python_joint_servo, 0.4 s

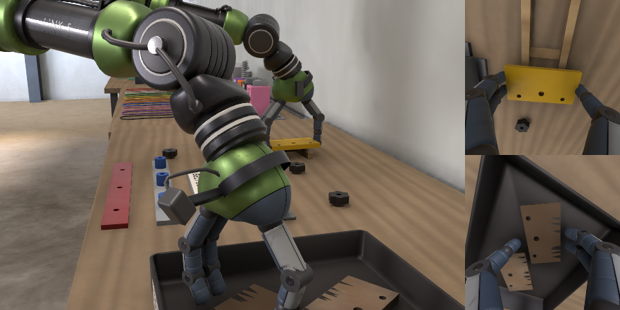R joints 39 -5 86 -12 -43 -161, 386 -484 31, -1 1 -100, -62 79 1, 70, tips 0 -44 145, 12 43 147, -12 43 147. L joints -12 18 58 -17 -39 -153, 615 129 36, 0 0 -100, 100 9 0, 104, tips 0 60 146, 12 -61 147, -12 -61 147. Torso joints 834. Base. Camera 307 -892 280, 16 95 -25, 98 -17 -1
right.servo_j([0.674, -0.093, 1.499, -0.216, -0.743, -2.803])
right.gripper.move(0.070)
right.move_thumb(0.000, -0.044, 0.145)
right.move_index(0.012, 0.043, 0.147)
right.move_middle(-0.012, 0.043, 0.147)
left.servo_j([-0.208, 0.309, 1.018, -0.304, -0.672, -2.673])
left.gripper.move(0.104)
left.move_thumb(0.000, 0.060, 0.146)
left.move_index(0.012, -0.061, 0.147)
left.move_middle(-0.012, -0.061, 0.147)
torso.move(0.834)
base.move(0.000, 0.000, 0.000)

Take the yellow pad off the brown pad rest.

right.servo_j([0.659, -0.139, 1.789, -0.167, -0.981, -2.876])
right.gripper.move(0.064)
right.move_thumb(0.000, -0.039, 0.145)
right.move_index(0.012, 0.039, 0.147)
right.move_middle(-0.012, 0.039, 0.147)
left.servo_j([-0.208, 0.220, 1.223, -0.441, -0.869, -2.420])
left.gripper.move(0.089)
left.move_thumb(0.000, 0.034, 0.145)
left.move_index(0.012, -0.038, 0.148)
left.move_middle(-0.012, -0.037, 0.148)
